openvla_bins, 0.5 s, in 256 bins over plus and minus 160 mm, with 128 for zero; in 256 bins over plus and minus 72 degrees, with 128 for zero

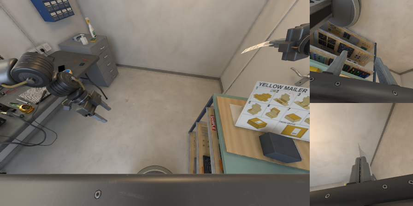R 528 -267 458, 7 -51 86, 35 82 46, 0. L -245 57 520, 43 60 68, -3 -74 67, 64. Base. Head 0 52. Camera 651, 0 -62 -79

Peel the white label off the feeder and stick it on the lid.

129 130 127 128 128 128 0 129 127 129 128 128 128 149 129 128 137 128 128
